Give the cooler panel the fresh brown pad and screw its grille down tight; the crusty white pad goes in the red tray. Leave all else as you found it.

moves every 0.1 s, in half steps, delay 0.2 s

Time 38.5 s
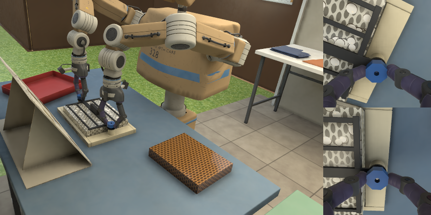C527 R427626513500600501424500565022t500481646i500519646e422528561 L468626461500600500596500471022t500519645i500480646e519539455

R502498501498384499500e501500498 L502498501500394500500
R503496502500384500500 L503496502500394500500e497506501
R503496502500408500500 L504496500500418500500
R503496502500450500500 L504496500500456500500
hold
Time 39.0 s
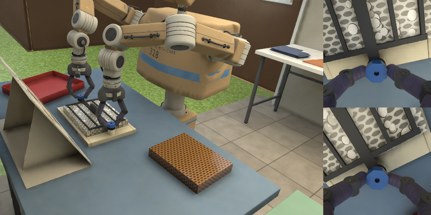C527 R427626513500600500404500472022t500481646i500519646e423526561 L467626461500600500582500557022t500519645i500480646e519540455

hold
Rt500512495i500482493 Lt500489496i500518493
Rt500504499i500494498 Lt500496499i500506498
Rt500499500i500501500 Lt500501500i500499500
R502496501500504500500t500497500i500503500 L503496502500506500500t500503500i500497500
R502494501500524500500t500495500i500505500 L503494502500526500500t500504500i500496500
R502494501500550500500 L503494502500552500500
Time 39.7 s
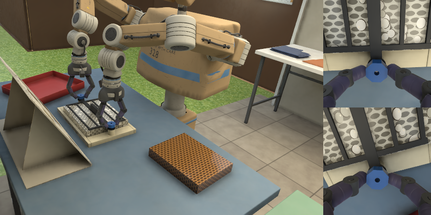C527 R427626513500600500406500467025t500479646i500521646e423526561 L467626461500600500579500561025t500521646i500479646e519540455

R502494501500584500500 L503494502500584500500t500503500e501482510
R502496501499610502500 L503496502500608500500t500502500i500498500
R503496502499622502500t500499500 L503496502500622500500t500502500
R504496500500622500500 L503496499500622500500e500476516
R503498499500624500500 L503498499500624500500
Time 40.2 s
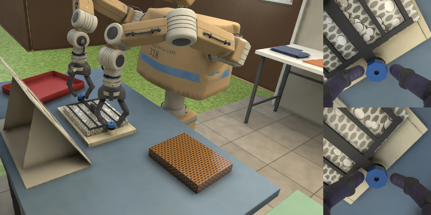C527 R427625513500600500409500542034t500475646i500525646e421529562 L468625461500600500599500488034t500525646i500475646e519535457

R502498501500624500500 L503498502500626500500
R503498502500624500500 L503498502502628501500e498492508
R503496502500624500500 L503496499502626501500e499498502
R503498502502622501500 L504496500500622500500e497504501
R502498501502622501500e501508494 L503498502500622500500e497506501
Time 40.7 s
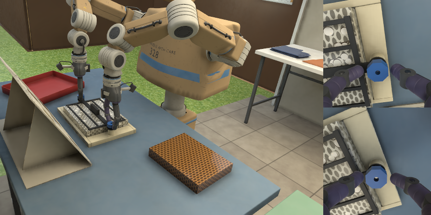C527 R427625513500600499497501600034t500474646i500525646e417535563 L468625461500600500532500405035t500526646i500474646e520531460

R503498499500624500500e503500495 L503498502500624500500e496504502
R503496499500624500500e505496496 L502498501500624500500e496502502
R503496502500624500500e502500497 L502496501499626502500e496502502
R503498502500624500500e500504496 L502498501500626500500e500504500
R503498502500624500500e502502497 L504498500500626500500e497504501
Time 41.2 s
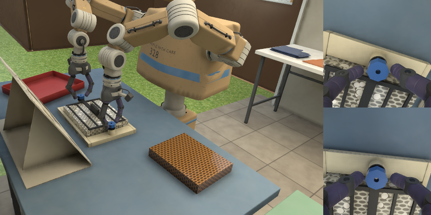C527 R427625513500600500582500558034t500474646i500525646e417535563 L468625461500600500438500421035t500526646i500474646e520530460

R502498501500626500500 L503498502500626500500e496508500
R502496501500626500500e502500497 L503496502500626500500
R503498499500626500500 L502496501500628500500e496504502
R503496502500626500500e503500495 L503498499499628502500
R503498502500624500500 L503500499500624500500e498506499
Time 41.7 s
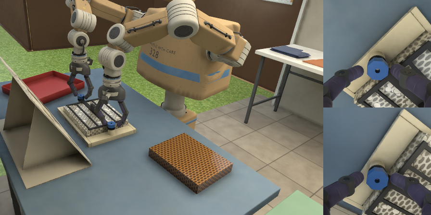C527 R427625513500600500583500444034t500474646i500525646e417535563 L467625461501600500405501532035t500526646i500474646e520530460

R502496501500624500500e502500497 L504496500500624500500e498506499
R502498501500624500500e502500497 L503498502500624500500e498508496
R502496501500622500500 L503496502500624500500
R504498500500616500500e502500497 L503498502500618500500
R503498502500574500500 L502498501500576500500
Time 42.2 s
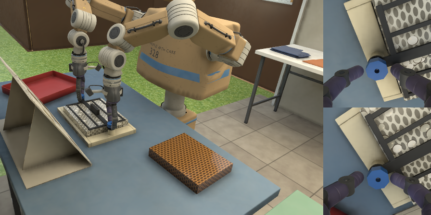C527 R427625513500600500498500400034t500474646i500525646e417535563 L468625461500600500476500597035t500526646i500474646e520530460

R503496502500530500500
hold
hold
R500500500t500505500i500495500 L503500499t500495500i500504500
R500504500 L504502498
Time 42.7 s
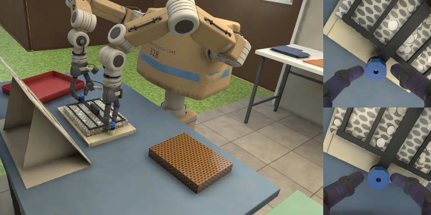C527 R427625513500600500455500411034t500474646i500525646e417535563 L467625461500600500520500598035t500526646i500474646e520528462

R501502498t500505500 L504502498t500495500i500504500
R503498499499496502500t500501500i500499500 L503500499500496500500t500496500i500504500
R502498501499474502500t500504499i500493498 L502498501500476500500t500498499i500502499
R502498501500448500500t500511496i500484494 L502498501500448500500t500493497i500509497
R502496501500416500500t500516493i500477490e510484494 L503498499500416500500t500488495i500518493
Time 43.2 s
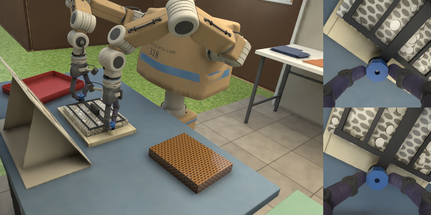C527 R427626513500600500457500410026t500478646i500521647e417536562 L468626461500600500517500598025t500521646i500479646e519529462

R503496502500390500500t500515494i500478491 L503496499499390502500t500484494i500522491
R503496502500380500500t500516494i500477491 L504496500499380502500
R503496502500378500500 L503496502500376500500t500484494i500521492
R503496502500376500500e517478491 L503496502500374500500
R503496502500378500500 L503496502500376500500
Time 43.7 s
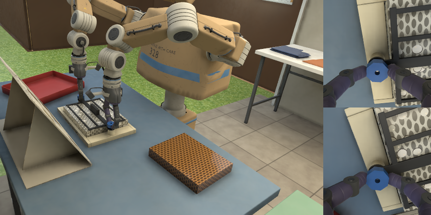C527 R427626513500600500551500414022t500481645i500520646e419532562 L467626461500600500428500570022t500520645i500481645e520534457

R502496501499376502500e511490493 L504496500500376500500
R502496501499376502500 L504496500500374500500e495518497
R502496501500376500500e503502495 L504496500500374500500e495504504
R502496501502374501500 L504496500500374500500e493500508
R502496504500376500500e499506497 L503496502500376500500e495504504
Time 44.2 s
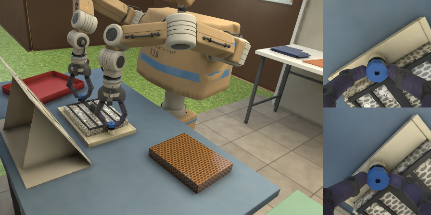C527 R427626513500600500600500494022t500481645i500520646e422528562 L467626461500600500403500477022t500519645i500481646e520539455

R502496504499376502500 L503496502500374500500e495504504
R501496503499376502500e496508500 L504496500500374500500e495500504
R501496503499374502500 L504496500500372500500e494500506
R501496503500374500500e498506496 L503496499500374500500e496504502
R502496501500374500500 L503496499500374500500e496504502
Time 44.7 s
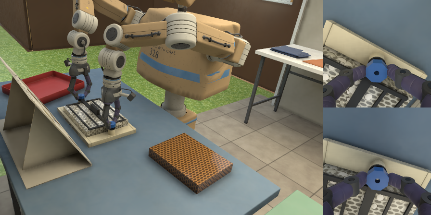C527 R427626513500600500550500587022t500481645i500519646e422528561 L467625461500600500477500403022t500519645i500480646e519539455

R502496501500374500500e499506497 L504496500500372500500i500523491e496502502
R502496501499376502500 L504496500500376500500e497498505
R502496501499378502500e498506499 L503496502500376500500e496502502
R502496501500378500500 L503496502500376500500e496504502
R502496501500376500500e499506497 L502496501500374500500e496504502
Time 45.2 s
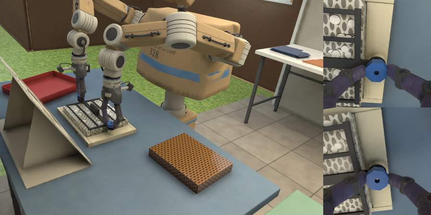C527 R427626513500600500445500583022t500481646i500519646e422528561 L467625461500600500577500437022t500519645i500480646e519538455

R502496501500374500500 L502496501500374500500e496506502
R503496502500376500500 L503496502500376500500e497506501
R503496502500382500500 L503496502500382500500
R503496502500424500500 L504496500500424500500
R503496502500468500500 L504496500500468500500
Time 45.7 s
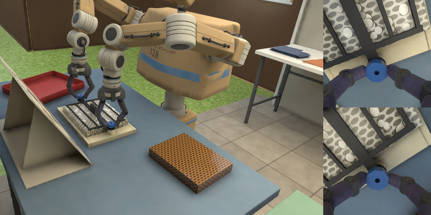C527 R427626513500600500401500489022t500481646i500519646e423526561 L467625461500600500591500540022t500519645i500480646e519539455

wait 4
R502494501
hold
L502494501
hold
hold
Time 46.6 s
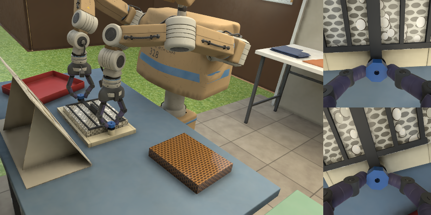C527 R427626513500600500406500467022t500481646i500519646e424525561 L467625461500600500580500561022t500519645i500480646e519541454

hold
Rt500508497i500488496 Lt500492498i500512496
Rt500499500i500499500 Lt500501500i500501500
Rt500498500i500502500 Lt500502500i500498500
R503494502500504500500t500496500i500504500 L504494500500504500500t500504500i500496500
R503492502500522500500t500496500i500504500 L504494500500522500500i500496500
R502492501500546500500t500497500 L503494502500548500500e501486507
R502494501500578500500 L503496502500578500500t500502500
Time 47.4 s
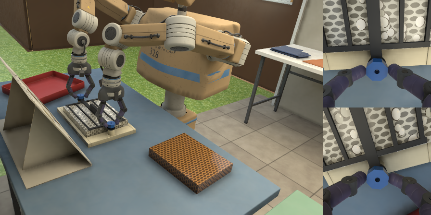C527 R427625513500600500405500469029t500477646i500522646e424525561 L467625460500600500581500559028t500523646i500478646e519540455

R502496501500602500500t500499500i500501500 L503494502500602500500t500502500
R502498501500614500500t500499500i500501500 L503496502500614500500i500499500
R502498501500614500500i500501500 L502496501500616500500e501478514
R503498502500618500500 L502498501502618501500i500499500
R503496502500616500500 L503498502500616500500
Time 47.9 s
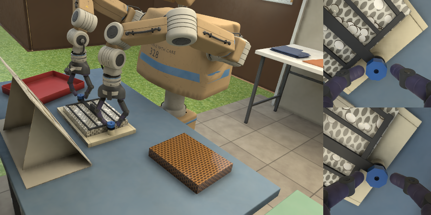C527 R427625513500600500417500555034t500474646i500525647e421529562 L467624461500600500596500472034t500526646i500475646e520534457

R503496502502616501500 L504498500500616500500
R502498501502614501500 L504496500500616500500
R502498501500616500500 L503496499502616501500e497496505
R502498501500616500500 L502496501500616500500e497504501
R503498499500616500500e500506496 L502498501500616500500e497508498
